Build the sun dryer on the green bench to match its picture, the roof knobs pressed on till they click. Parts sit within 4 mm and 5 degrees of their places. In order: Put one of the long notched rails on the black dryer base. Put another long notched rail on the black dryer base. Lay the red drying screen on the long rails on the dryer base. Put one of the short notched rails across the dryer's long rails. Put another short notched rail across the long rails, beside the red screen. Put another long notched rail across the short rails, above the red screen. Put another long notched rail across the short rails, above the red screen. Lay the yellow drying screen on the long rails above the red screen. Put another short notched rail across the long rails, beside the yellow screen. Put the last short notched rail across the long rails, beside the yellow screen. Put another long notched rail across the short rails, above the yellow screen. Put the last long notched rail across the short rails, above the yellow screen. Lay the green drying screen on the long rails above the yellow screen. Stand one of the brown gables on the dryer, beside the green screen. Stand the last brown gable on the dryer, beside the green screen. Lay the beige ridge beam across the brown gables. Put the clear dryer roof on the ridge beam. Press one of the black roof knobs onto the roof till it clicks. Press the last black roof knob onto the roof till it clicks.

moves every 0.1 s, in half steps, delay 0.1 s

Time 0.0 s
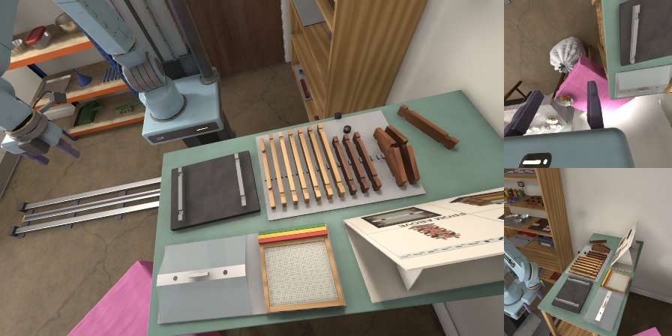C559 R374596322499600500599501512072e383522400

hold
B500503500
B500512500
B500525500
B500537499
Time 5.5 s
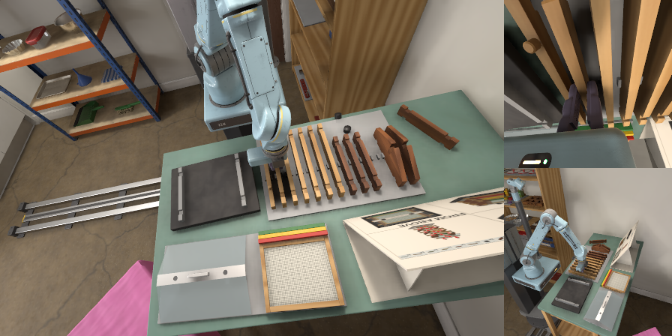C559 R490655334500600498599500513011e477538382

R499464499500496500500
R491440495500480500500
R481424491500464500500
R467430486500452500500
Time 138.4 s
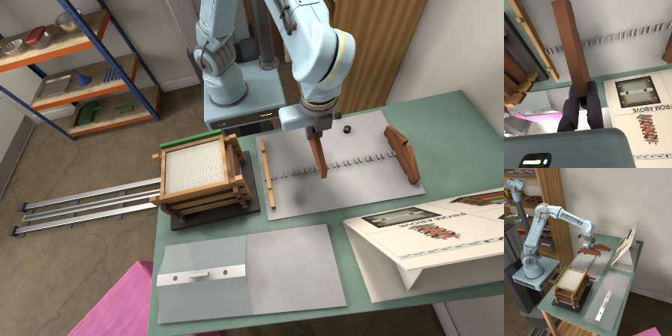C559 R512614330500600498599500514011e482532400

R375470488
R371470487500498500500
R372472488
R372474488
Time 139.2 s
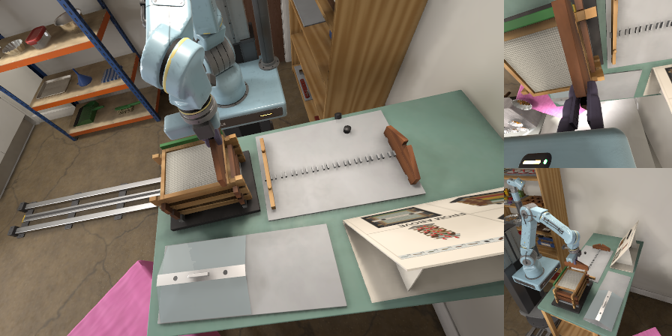C559 R456602324500600499599500517011e458524402

R374492487
R371500487
R385512489
R408524491
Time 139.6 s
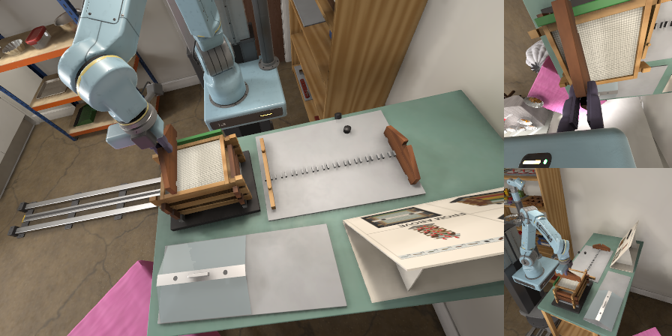C559 R428601321500600499599500517011e452526396

R443534494
R476534497
R497522500
R500510500
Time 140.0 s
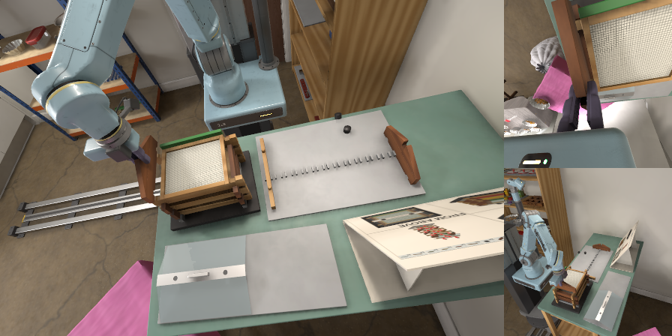C559 R414607320500600499599500517011e448528389

R500502500
hold
hold
R506506500499498501500
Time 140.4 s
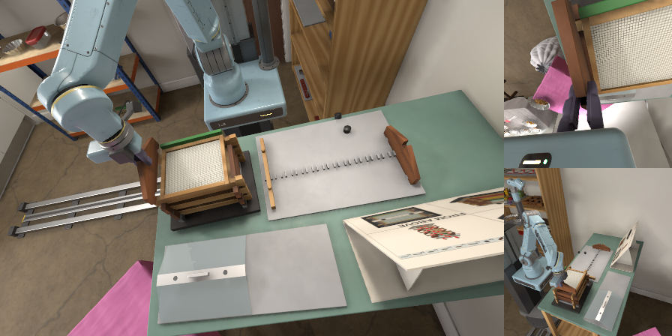C559 R414608320500600499599500517011e448529389

R508512500
R506512500
R501512501
R500516500
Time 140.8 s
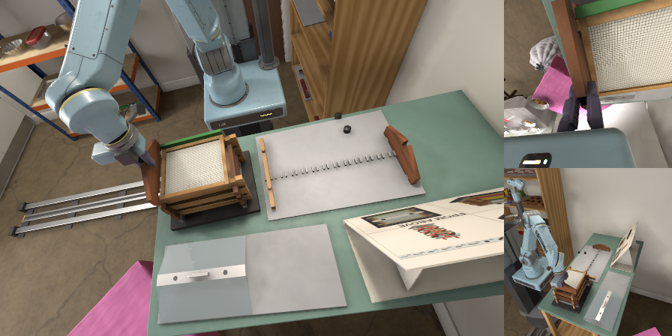C559 R415611320499600499598501518011e449529388

R500520500
R500520500
R500514500
R500508500
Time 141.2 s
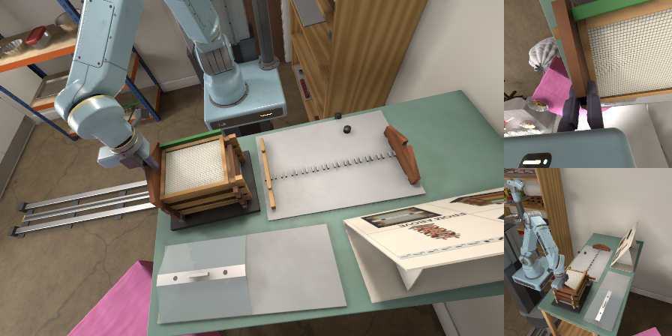C559 R415615320499600499598501518011e449530387

hold
R500502500
R500500500
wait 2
R500500500500500500510
R500500500500500500507
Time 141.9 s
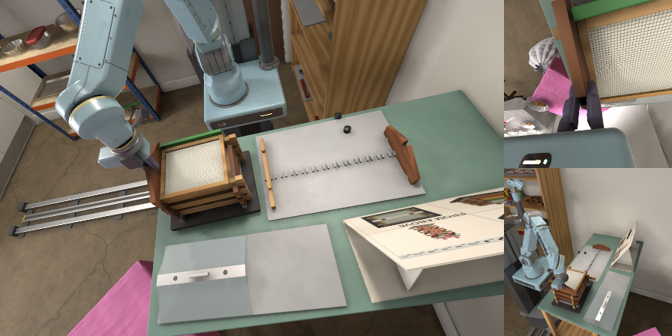C559 R415615320499600499598501518012e449530387

hold
hold
R501498499
R504494501
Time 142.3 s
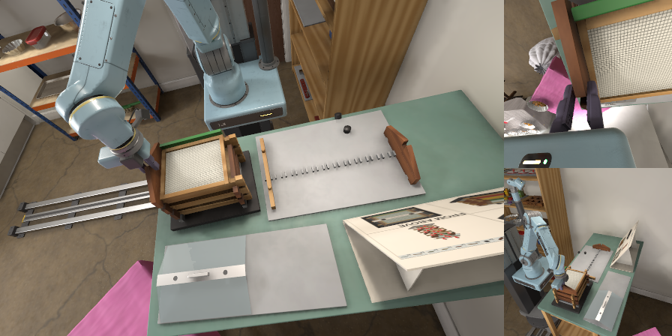C559 R415615320499600499598501518018e449530387

R504478501
R503454500
R523444502
R561450508
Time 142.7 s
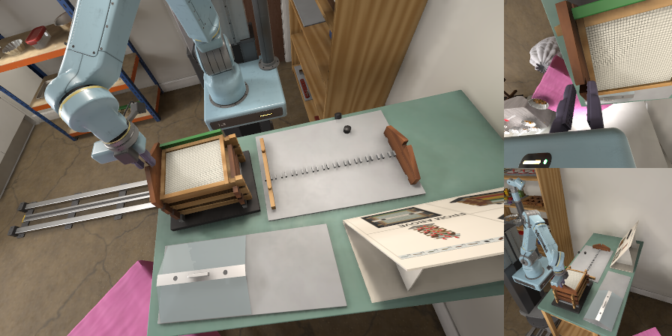C559 R416608320499600499598501518018e449528389

R597468510e531484540
R618494511
R626514511
R629520513
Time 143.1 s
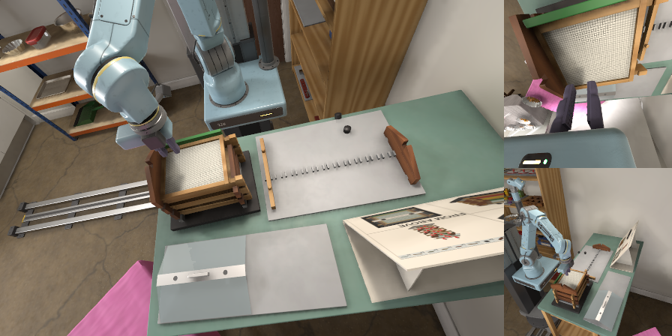C559 R438603322499600499598501518018e454525397

R628520515500502500500
R629524513
R628526512
R628526512
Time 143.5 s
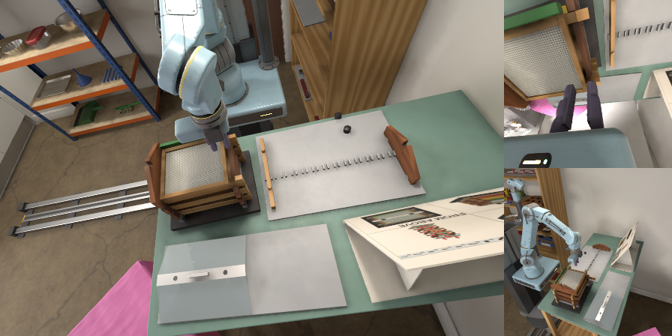C559 R466608325499600498599501517018e461525401

R626526513501502499500
R625528512e559518495
R625528512
R628530512
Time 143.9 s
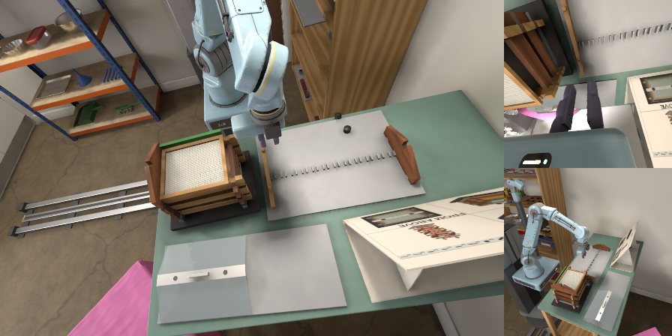C559 R494614328499600499599501516018e473528400

R628530512500502500500
R628532512
R629532513
R624532511
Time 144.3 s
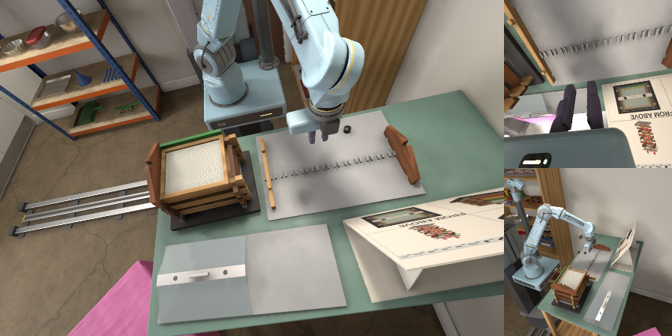C559 R522621331499600499599501515018e487535398

R622532512500502497500
R624532514e575556496
R626534511
R626536511
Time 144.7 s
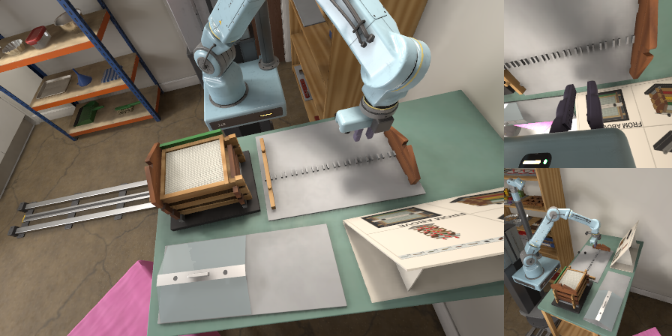C559 R550628334500600499599501514018e503545397

R616534510
R607534511
R578532507
R544528503
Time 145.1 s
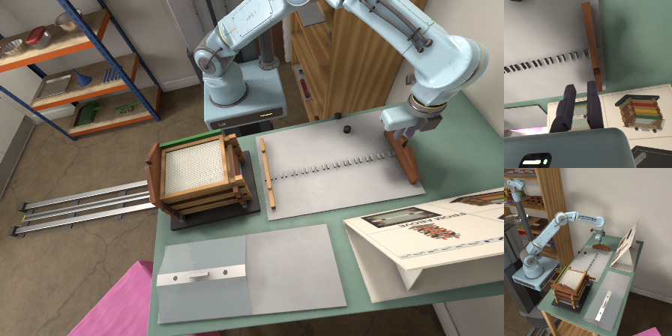C559 R574635337500600499599501514018e518561394

R517520499
R504512498
R501506499
hold
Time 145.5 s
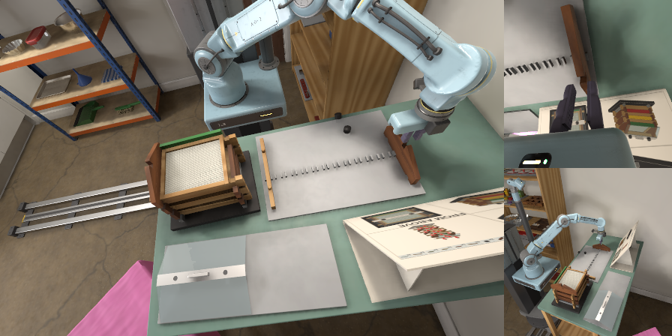C559 R578639337500600499599500514018e522567393

hold
R500524497500502500500
R500548497
R499552499
R494540500499500501481
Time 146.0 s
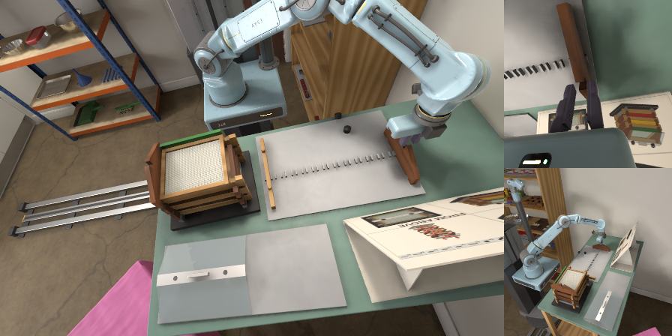C559 R578644336500600499599500513018e523569392

R496522499
R499508499
hold
hold
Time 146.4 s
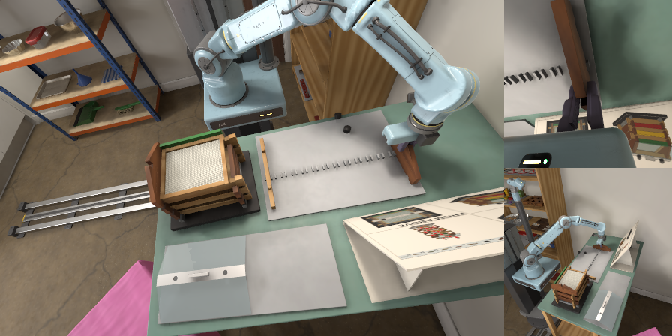C559 R578650336499600498599501513012e524571392

hold
R500498500
R500484500
R492466500
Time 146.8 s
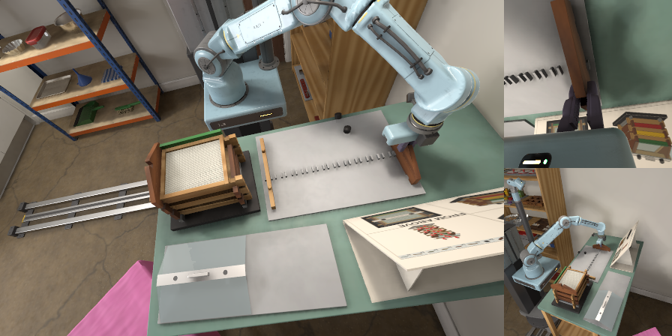C559 R578650336499600498599501513011e524571392

R456452497
R415448495
R391448492
R384450493
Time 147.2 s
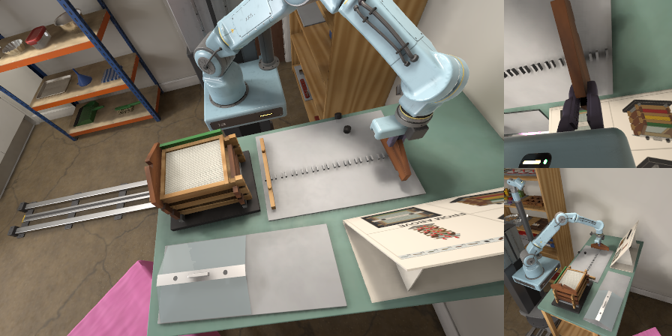C559 R565639335500600498599500513011e517561394

R384454493501498501500e434430515
R379454492e431434515
R379456492500498500500e430440514
R379458492
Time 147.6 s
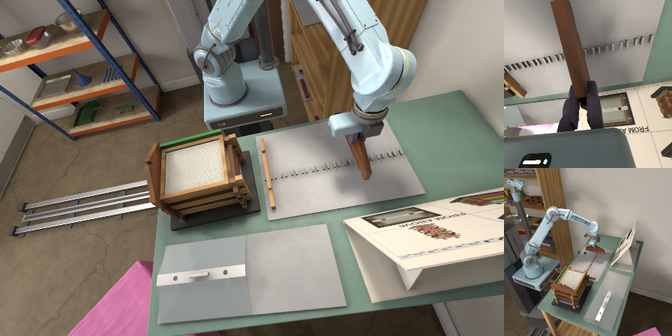C559 R539629334500600498599500514011e502545397

R379458492501498501500
R381458491501498501500
R382460492
R382460492500498500500
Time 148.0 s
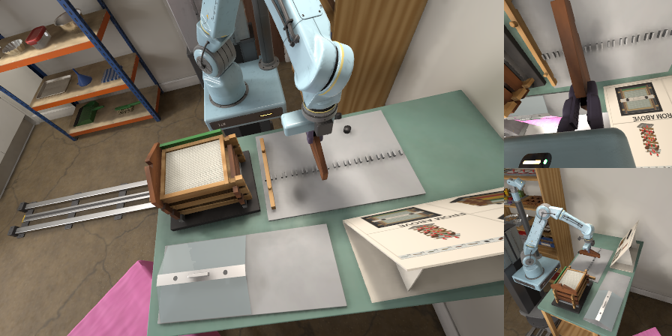C559 R513620332500600499599500516011e486534399

R381460491
R381462491500498503500
R382464492500498503500
R384464490
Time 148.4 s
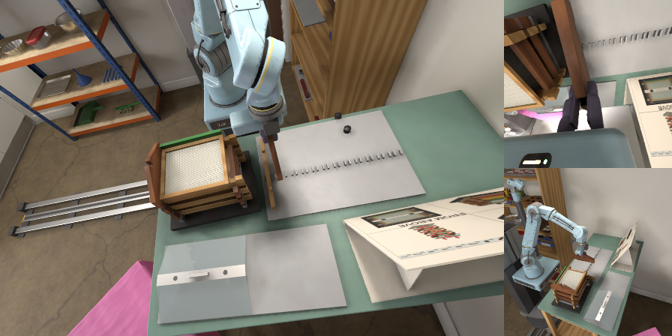C559 R487612330499600499599501517011e471527402

R389468493
R411478494
R442496495500500500500
R469510496
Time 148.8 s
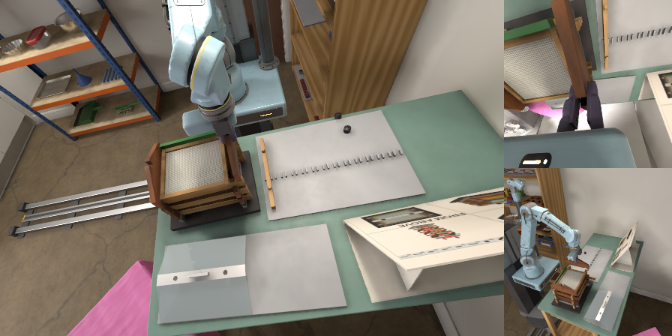C559 R465606328499600499599501517011e461524404

R489512498
R497508500
hold
hold
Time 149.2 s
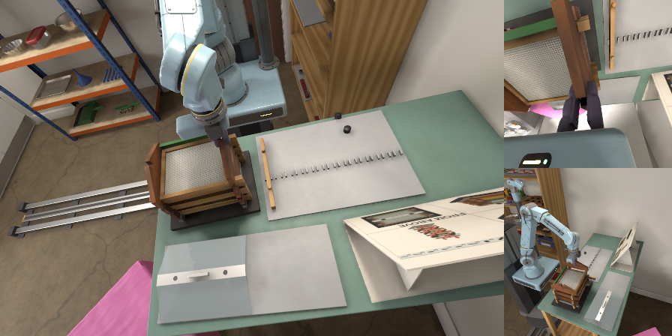C559 R462608328500600499599501517011e460524403

hold
R499506499
R496512496
R496514496
R499512499
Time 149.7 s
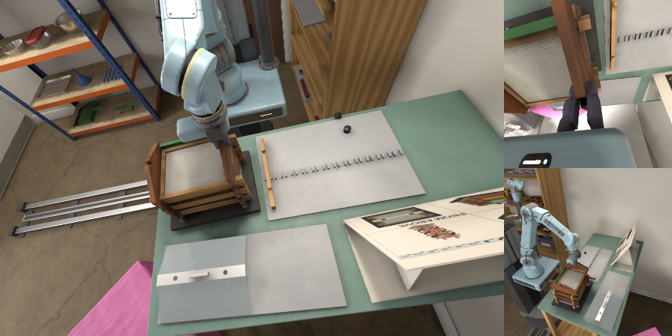C559 R462610327500600499598501517011e460524402

R500516500e512504492
R500520500
R500520500
R500516500
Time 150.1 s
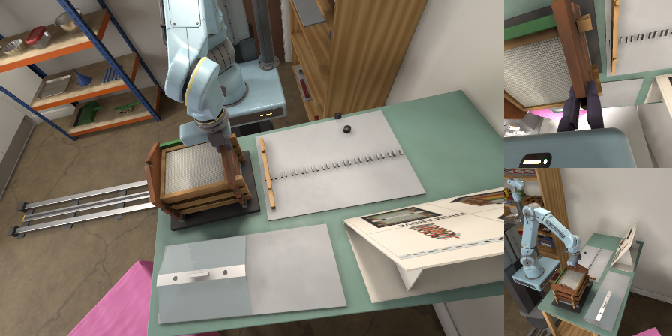C559 R462614327499600499599501517011e462525401

R500508500
hold
R500502500
R500500500
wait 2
R500500500500500500510
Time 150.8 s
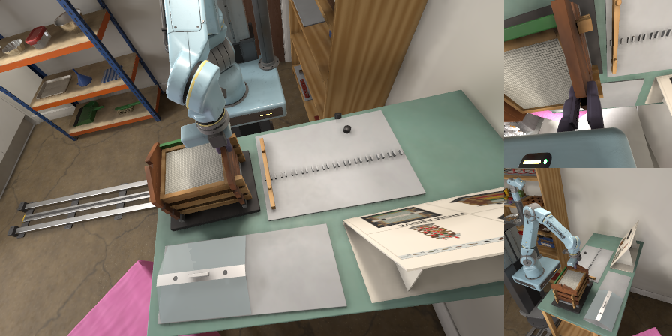C559 R462615327500600499599501517011e462525400

R500500500500500500507
hold
hold
R503498500
R504494501
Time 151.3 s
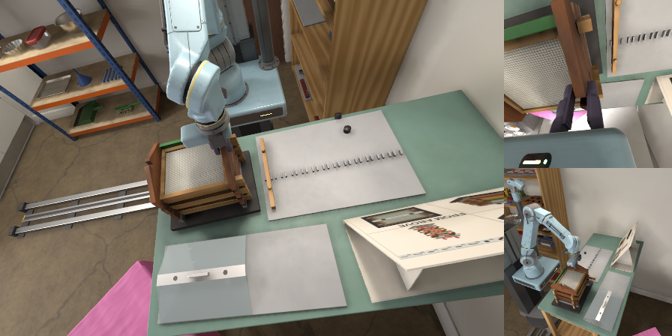C559 R462615327500600499599501517018e462525400

R504478501
R501454501500502500500
R501438501500516500500
R504434501500538500500
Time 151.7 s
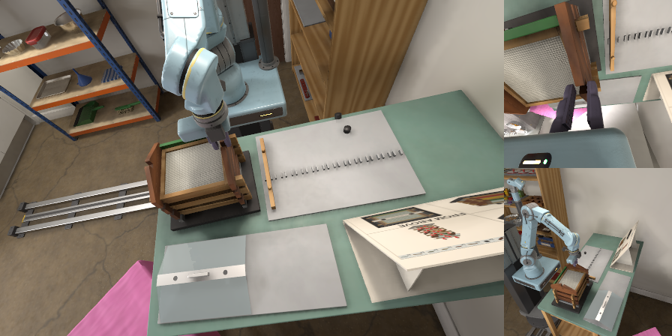C559 R463608327499600499599501515018e461524402

R511446502500552500500
R520466505501558501500
R527490506503560500500
R527512506501560499500
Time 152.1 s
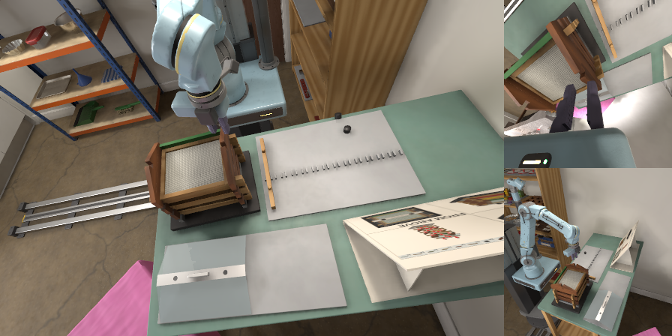C559 R466598328499600499597501475018e460523407

R526524507500558500500
R524530506500560500500
R521534506500560500500
R519536506500560500500e531508496
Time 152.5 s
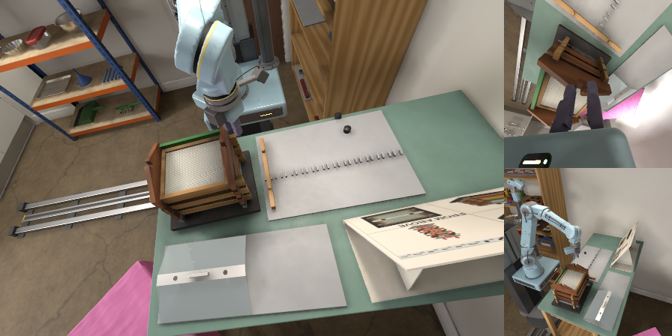C559 R471603330499600499576500435018e464524407

R519536506500560500500
R519536504500560500500
R516536504500560500500
R516536504500558500500
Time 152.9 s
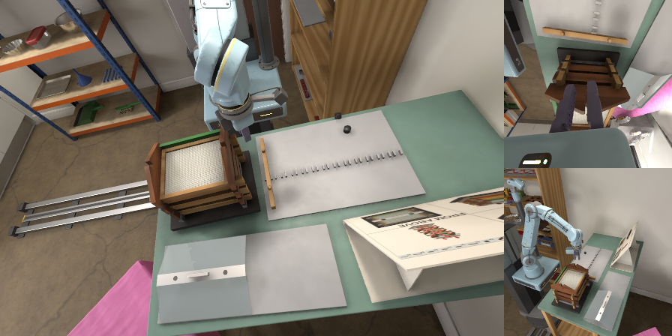C559 R475611331499600499539500408018e471526406

R516536504500558500500
R514536505500560500500
R514536505500560500500
R513536504500558500500
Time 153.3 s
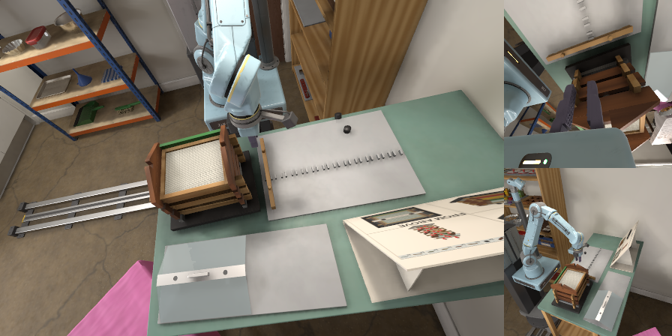C559 R479619332498600500495500400018e478529404

R513538504500560500500
R511538502500560500500
R511538502500558500500
R511538502499558499500e549530494
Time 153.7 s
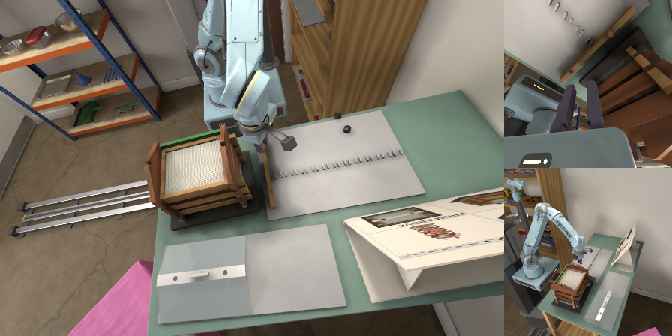C559 R481627333498600500452500412018e487533402

R511538502499560499500
R510538504500560500500
R509538502500558500500
R509540502500558500500
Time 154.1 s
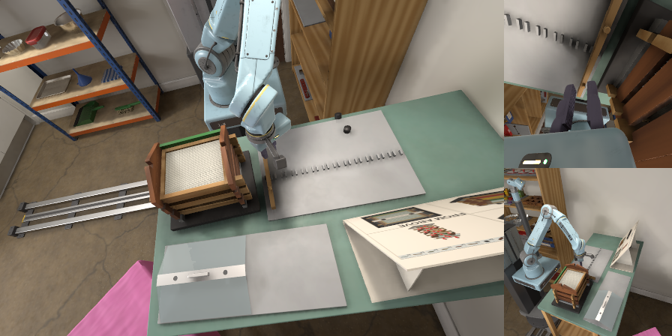C559 R484636333499600500418499442018e498540401

R509540502500556500500
R506540503499552499500
R504538501499540499500
R503534500500524500500
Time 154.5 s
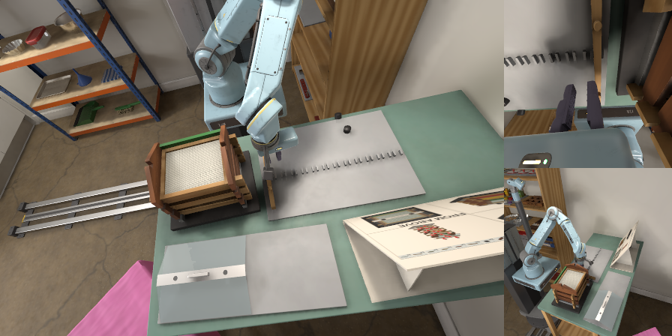C559 R485644334500600500402500479018e508548399

R500526500500512500500
R500514500
R500506500
R500502500500500500500
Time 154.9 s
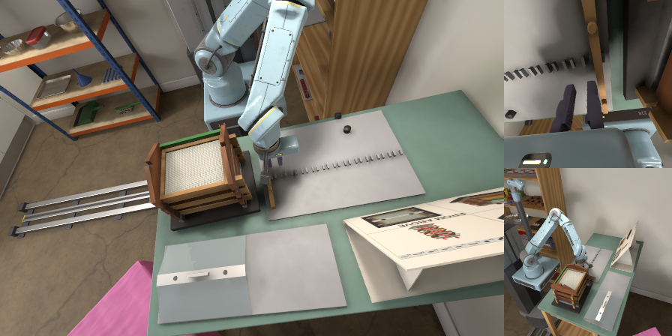C559 R486649334500600500401500488018e511552397

hold
hold
R479510499
R460520496
R464520494501500501500
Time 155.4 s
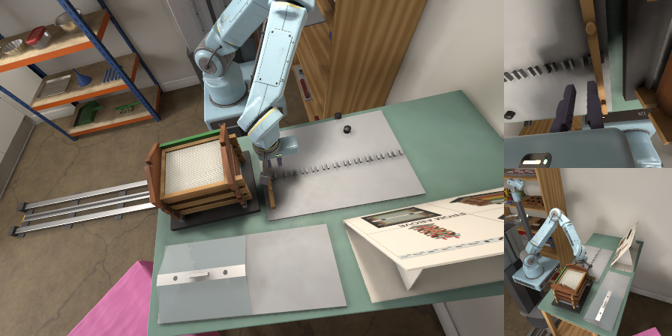C559 R484650334500600500401500488018e511553396

R479516499
R492518500
R499522499
R504522498
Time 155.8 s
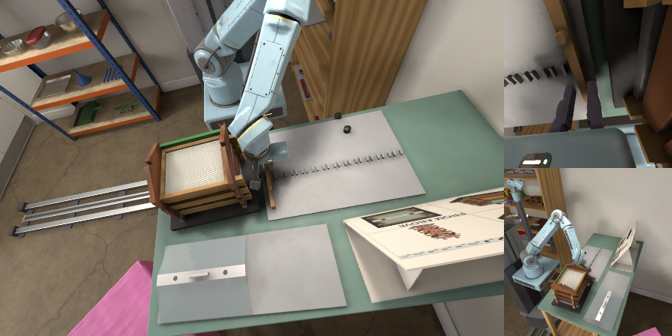C559 R478654333499600501401499488018e510554391

R507516501500500500481
R504508501
hold
hold
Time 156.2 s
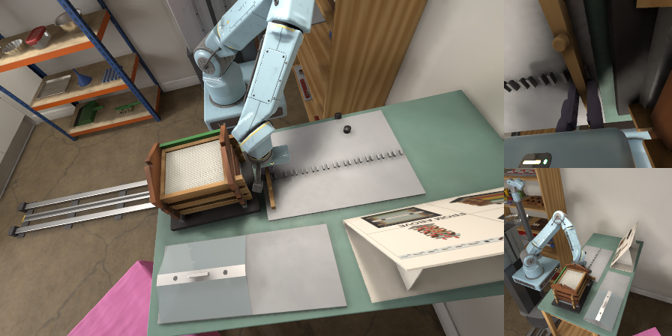C559 R479658333499600501401499488011e511557389

R500500500
hold
R500498500
R500482500
